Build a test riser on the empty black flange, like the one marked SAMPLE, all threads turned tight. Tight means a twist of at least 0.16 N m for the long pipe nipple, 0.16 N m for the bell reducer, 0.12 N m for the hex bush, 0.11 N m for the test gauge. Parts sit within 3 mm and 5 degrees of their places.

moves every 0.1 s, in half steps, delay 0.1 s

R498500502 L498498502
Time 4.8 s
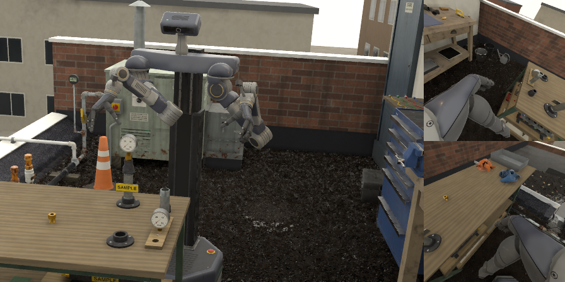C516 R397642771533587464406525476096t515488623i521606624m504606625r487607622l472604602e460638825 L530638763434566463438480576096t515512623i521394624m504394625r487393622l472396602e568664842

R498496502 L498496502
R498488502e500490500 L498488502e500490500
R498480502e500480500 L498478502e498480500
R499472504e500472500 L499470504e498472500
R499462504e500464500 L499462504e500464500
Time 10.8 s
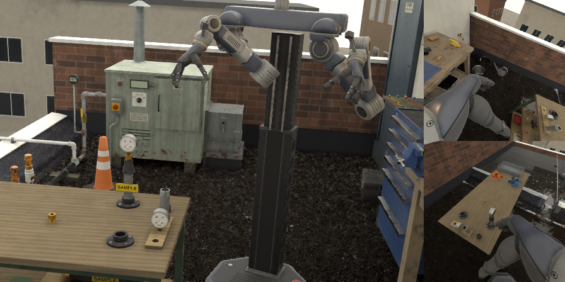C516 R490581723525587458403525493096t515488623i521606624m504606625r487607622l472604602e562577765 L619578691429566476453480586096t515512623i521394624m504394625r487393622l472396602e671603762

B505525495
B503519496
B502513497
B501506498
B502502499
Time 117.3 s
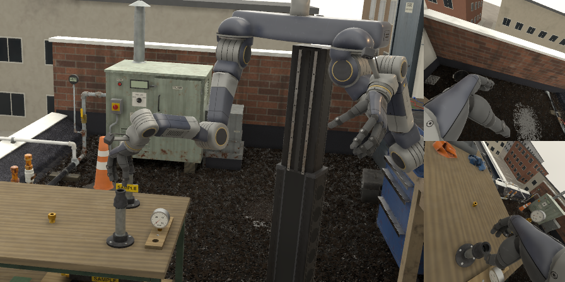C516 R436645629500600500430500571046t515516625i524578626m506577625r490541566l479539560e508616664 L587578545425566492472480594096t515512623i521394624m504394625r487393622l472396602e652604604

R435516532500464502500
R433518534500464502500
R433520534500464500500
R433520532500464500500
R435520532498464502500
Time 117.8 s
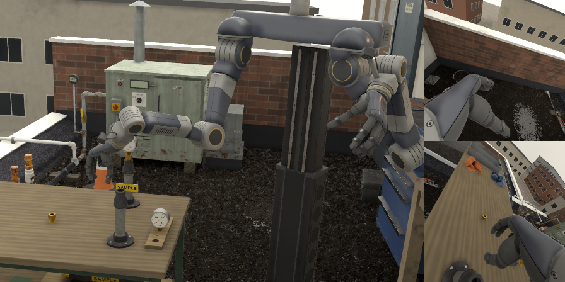C516 R418649638500600500410500543046t515516625i524578626m506577625r490541566l479539560e504618671 L586578546425566492472480594096t515512623i521394624m504394625r487393622l472396602e652604604

R435520534498464502500
R433520534500464500500
R433518534500464500500
R433518534500466502500
R433520532498466502500
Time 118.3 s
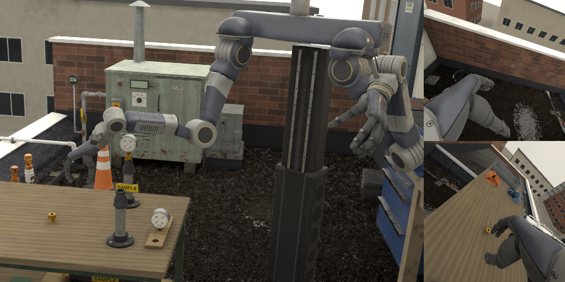C516 R399655646500600501401500510046t515516625i524578626m506577625r490541566l479539560e496616674 L586578546425566492472480594096t515512623i521394624m504394625r487393622l472396602e652604604

R433520532498464500500
R433518532500464500500
R433518532500464502500
R440516531498466502500
R453512524498474502500
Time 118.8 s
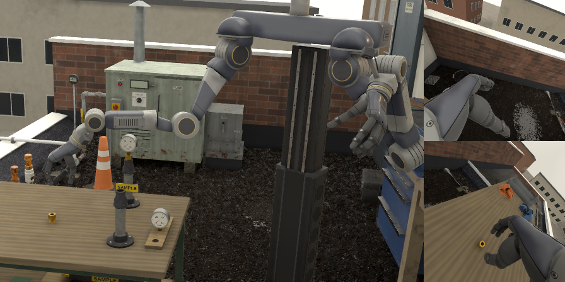C516 R381660655500600500403500477046t515516625i524578626m506578625r490541566l479539560e480609678 L586578546425566492472480594096t515512623i521394624m504394625r487393622l472396602e652604604

R467508518500482502500
R485504510500490500500
hold
R502498500
hold
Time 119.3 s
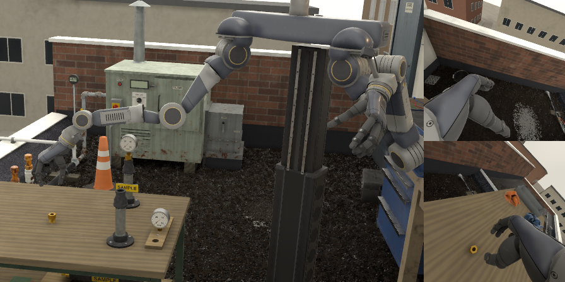C516 R374662658500600500406500465046t515516625i524578626m506577625r490541566l479539560e475604680 L586578546425566492472480594096t515512623i521394624m504394625r487393622l472396602e652604604

hold
hold
R502506502e498506498 L502506502e500506498
R502520502e498520498 L502520502e500520498
R502536500e498534498 L502536502e498536498
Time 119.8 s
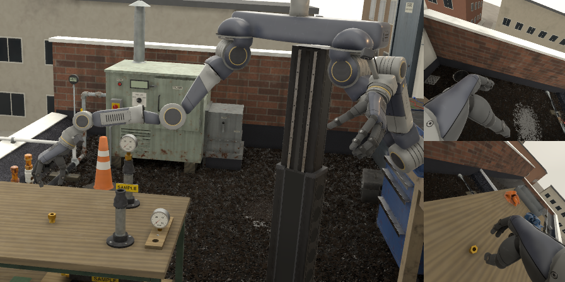C516 R375664658500600500406500465046t515516625i524578626m506577625r490541566l479539560e475606679 L586580546425566492472480594096t515512623i521394624m504394625r487393622l472396602e652606604

R502546500e498540500 L502546500e496546501
R502550500e498540502 L502552500e495550507
R500544502e498540500 L502546502e498544504
R502536502e498540498 L501536504e501538496
R502526502e500540498 L504526502e506528487
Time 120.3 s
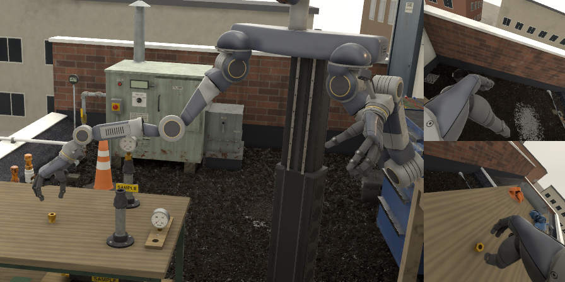C516 R374677657500600500406500465046t515516625i524578626m506578625r490541566l479539560e475618679 L586593546425566492472480594096t515512623i521394624m504394625r487393622l472396602e651618605

Re500524500 L504512501e505514489
R502500500
hold
hold
hold
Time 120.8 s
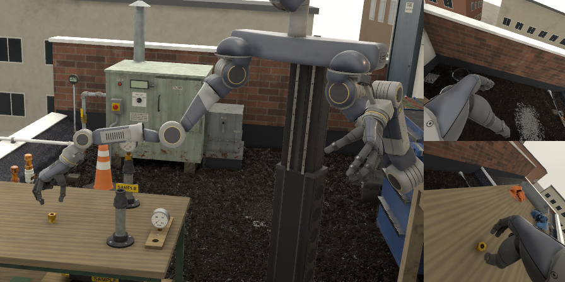C516 R375679657500600500406500465046t515516625i524578626m506577625r490541566l479539560e475621679 L586594546425566492472480594096t515512623i521394624m504394625r487393622l472396602e652620604

R504518501t500503500i500497500m500497500
R504536499500498500500t500506499i499496499
R504544499t500502500i500497500
R502544500t500506499i500496499m500497499l500500499
R502540500t500499500i501500500m500499500l500501500
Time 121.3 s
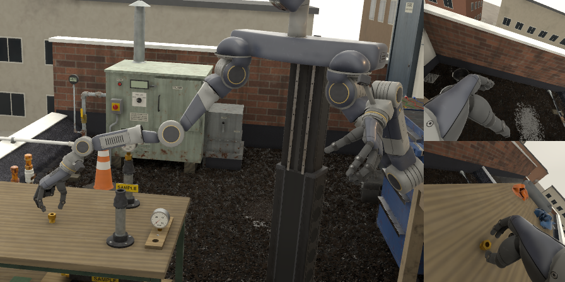C516 R375688657500600500406500465038t515521624i524573625m506574625r490541566l479539559e473620680 L586594546425566492472480594096t515512623i521394624m504394625r487393622l472396602e652620604

R502532500i500501500l500500501
R502518502l500500501
R502506502m500501500 L502500502
hold
hold
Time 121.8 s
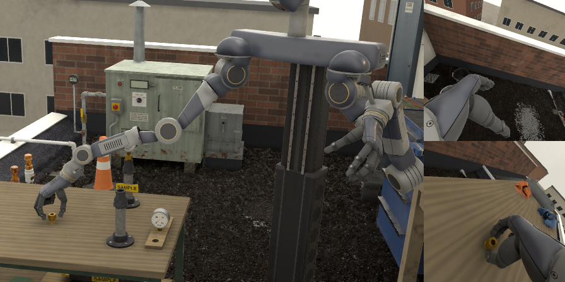C516 R375693657500600500406500465040t515520624i524574625m506575625r490541566l479539560e472618681 L586594546425566492472480594096t515512623i521394624m504394625r487393622l472396602e652620604

hold
Rt500508500i500492500m500492500
Rt500511500i500488500m500488500
Rt500511500i500488500m500488500
Rt500504499i500497499m500498499l500500499
Rt502515495i499493497m500495497r500500498l500500498
Rt503527489i498488495m500490494r500500497l501500497
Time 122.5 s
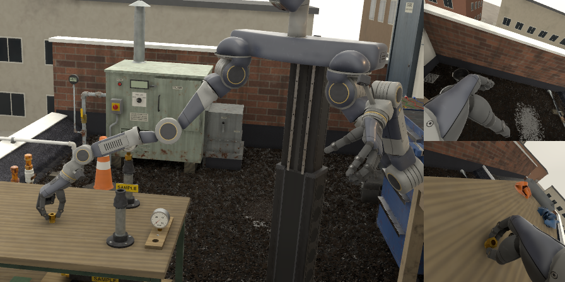C516 R375693657500600500406500465021t515528624i524564625m506565625r490541566l478539560e472618681 L586594546425566492472480594096t515512623i521394624m504394625r487393622l472396602e652620604

Rt504531487i497485495m499486494
Ri497484494r500500497l501501497
Rt503531487i497482494m499484493r500500497
Rt503532486i498481493m500483493l501500498
Rr500500497l500500498
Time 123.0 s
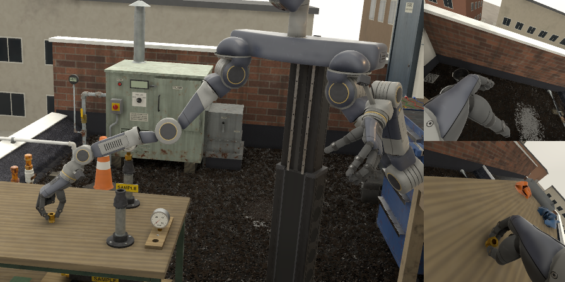C516 R375693657500600500406500465016t515532623i523563625m505564624r490541561l479540555e472618681 L586594546425566492472480594096t515512623i521394624m504394625r487393622l472396602e652620604

Rt503531486i497483494l500500498
Rt503529487i496485494m500484493r500501497l500500498
R502496500t503527489i497486495m500485494l500501498
Rt503525490i498486495m500486494
Rt503524491i498487496m500487495r499501499
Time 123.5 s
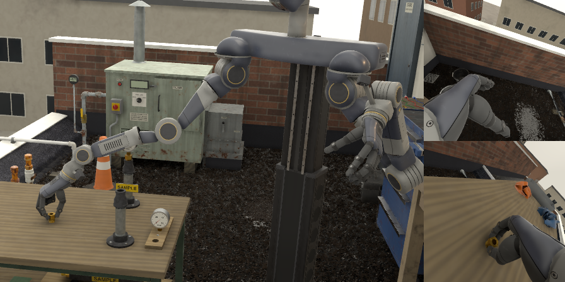C516 R375693657500600500406500465016t515532623i524563625m505564625r490541557l479540552e472618681 L586594546425566492472480594096t515512623i521394624m504394625r487393622l472396602e652620604

Rt503523492i498488496r499501499l500501499
Rt502522492m500488495
Rt502521492i498489496r500501499 L502498502
R502488502t502520493m500489496e498488500 L502488502e500488498
R502472502e498472500 L502474502e500474498
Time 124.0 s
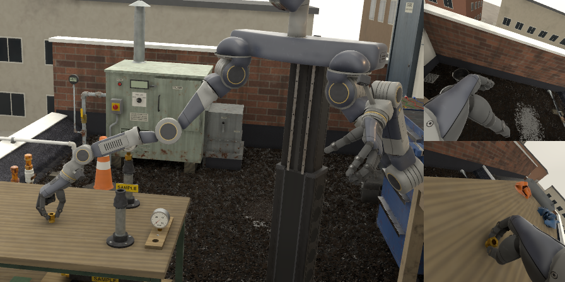C516 R375693657500600500406500465016t515532624i524562625m505564625r490542556l478542551e472618681 L586594546425566492472480594096t515512623i521394624m504394625r487393622l472396602e652619604

R502456500e500462498 L504458502e501460496
R502446500e502462498 L504450502e501452490
R504448502e502462498 L502452500e501452490
R502456502e500458498 L502458500e500458498
R502462500e496456499 L502462502e498462502
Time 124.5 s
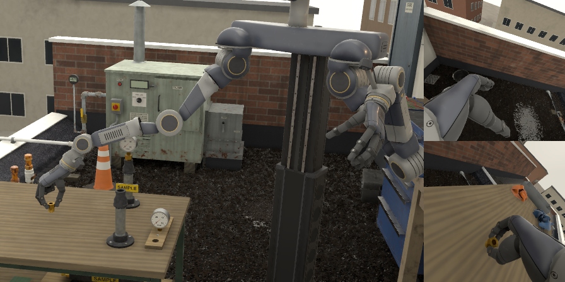C516 R375680657500600500406500465017t515531624i524562625m505564625r490543556l478542551e472608680 L586582546425566492472480594096t515512623i521394624m504394625r487393622l472396602e653607602

R502472500e492454501 L502472502e495472511
R502486502e494470501 Le495486509
hold
hold
hold
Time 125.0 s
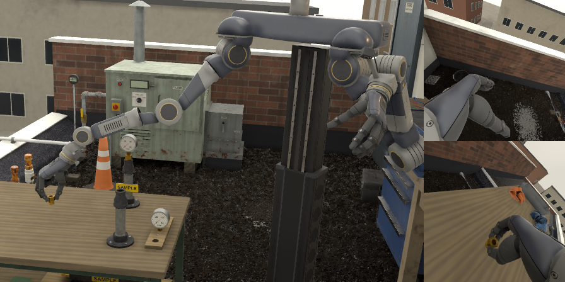C516 R375676657500600500406500465017t515531624i524562625m505564625r490543556l478542551e472602680 L586578546425566492472480594096t515512623i521394624m504394625r487393622l472396602e652604604

hold
R512490498500490500500
R521482493500478500500 L504498502
R530476490500470500500
R534472488500466500500
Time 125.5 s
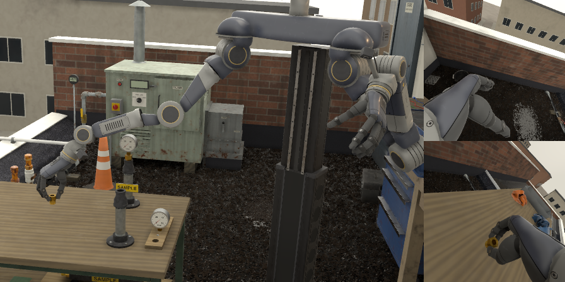C516 R378674655500600500411500455017t515531624i524562625m505564625r490543556l478542551e475605680 L586578546425566492472480594096t515512623i521394624m504394625r487393622l472396602e652604604

R536472486500462500500
R534472486500462500500
R534472486498462500500
R534470486498462500500
R536472486500464500500
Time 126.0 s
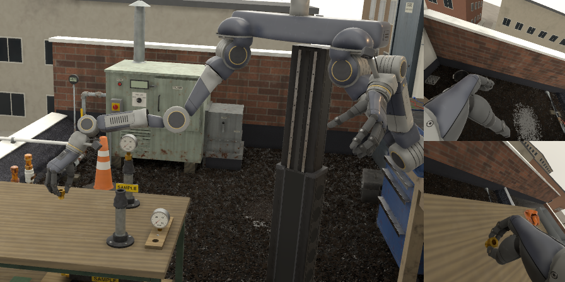C516 R387667651499600500432499426017t515531624i524562625m505564625r490543556l478542551e479608681 L586578546425566492472480594096t515512623i521394624m504394625r487393622l472396602e652603604

R536472486500464498500
R536472486500462498500
R534472488500462500500t502521493m501489495
R534472486500462500500
R534472486498464500500
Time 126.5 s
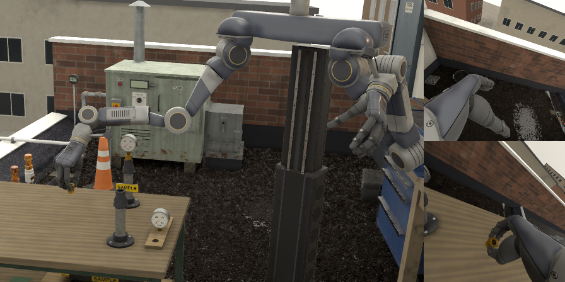C516 R396660647499600500462500407017t515531624i524562625m506564625r490543556l478542551e479609681 L586578546425566492472480594096t515512623i521394624m504394625r487393622l472396602e652603604

R534472486498464498500
R536472486500462498500
R534472486500462500500
R536474486500462500500
R536476486500462500500
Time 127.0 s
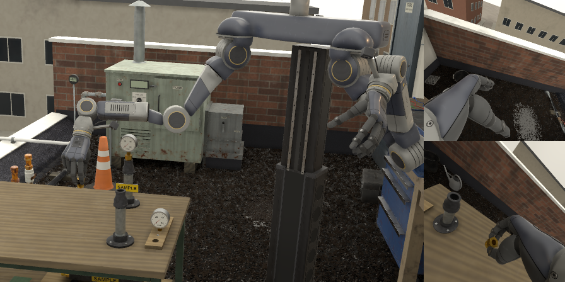C516 R405652643499600500497500400017t515531624i524562625m507564625r490543556l478542551e477607681 L586578546425566492472480594096t515512623i521394624m504394625r487393622l472396602e652603604

R536476486500464498500i497491497
R538478487500464498500
R540482485500462500500
R540484485500462500500
R540484483500464500500
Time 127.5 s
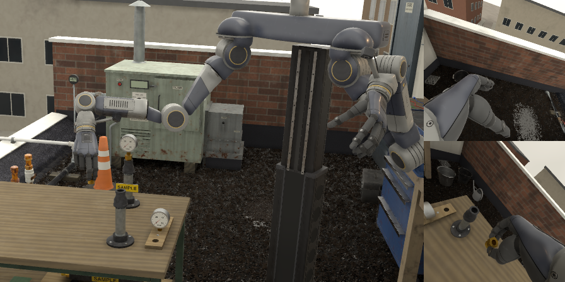C516 R416647639499600500533500406017t515531624i523562625m507563625r490543556l478542551e476606679 L586578546425566492472480594096t515512623i521394624m504394625r487393622l472396602e652603604

R540486483500464500500
R540486485500462498500
R540486485500462498500
R540486485500464500500
R540486485500464500500t503522492
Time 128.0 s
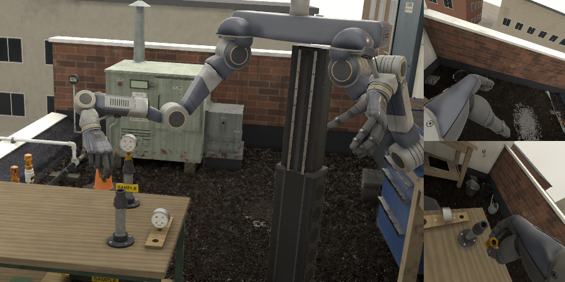C516 R426643634500600500564500423017t515531624i523562625m507563625r490543556l478542551e476605677 L586578546425566492472480594096t515512623i521394624m504394625r487393622l472396602e652603604

R542488483500462500500
R540488483500462500500
R538486485500464500500e495494495
R532488488498472498500e486492512
R523492493498480498500e484492518
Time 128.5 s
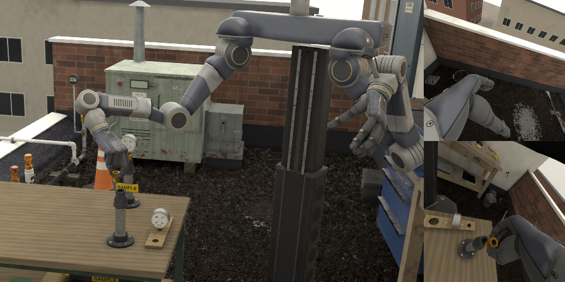C516 R437640629499600500586501449017t515531624i523563625m507563625r490543556l478542551e476604676 L586578545425566492472480594096t515512623i521394624m504394625r487393622l472396602e652603604

R512496500500490500500e489494511
R506496501500496500500t503523491i498489497e496496503
hold
hold
R502500502
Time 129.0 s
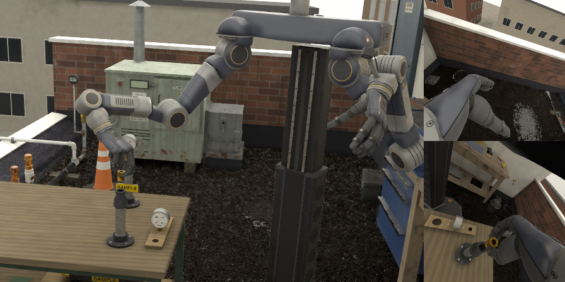C516 R439639628500600500590500456017t516532624i523563625m507564625r490543556l478542551e474603677 L586578546425566492472480594096t515512623i521394624m504394625r487393622l472396602e652603604

Rt501521492m499488495
hold
hold
hold
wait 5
R499506504500500498500
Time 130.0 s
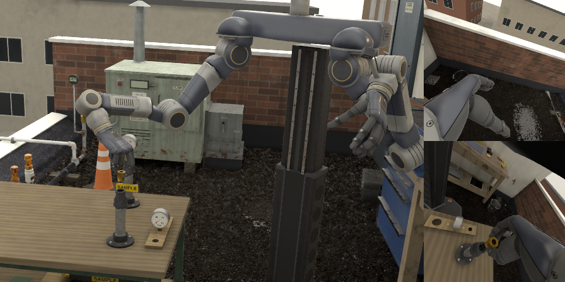C516 R439639628500600500590500456017t515532624i523563625m506564625r490543556l478542551e474603677 L586578546425566492472480594096t515512623i521394624m504394625r487393622l472396602e652603604

R497514506502500496500
R498520504502500496500
R499524504
R499524504500500498500
R500522502
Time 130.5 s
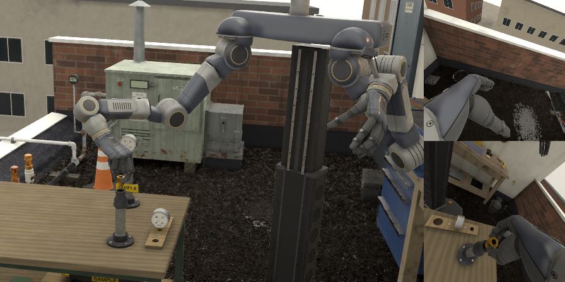C516 R439645628503600501590498456017t515532624i523563625m506564625r490543556l478542551e474603677 L586578546425566492472480594096t515512623i521394624m504394625r487393622l472396602e652603604

R502518502
R502514502t501520493
R502510502
R502506502
hold
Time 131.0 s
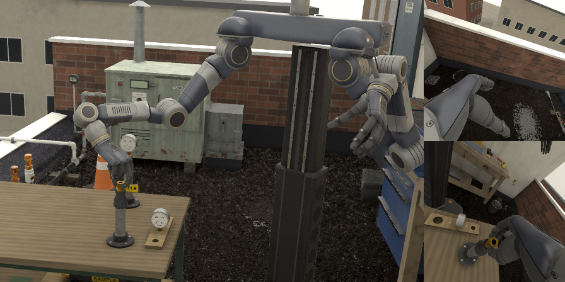C516 R439649628503600501590498456017t515532624i523563625m506564625r490543556l478542551e474603677 L587578545425566492472480594096t515512623i521394624m504394625r487393622l472396602e652603604

hold
hold
R501500504500518500500
R501500504500542500500
R501500504500568500500
R501500504500590500500
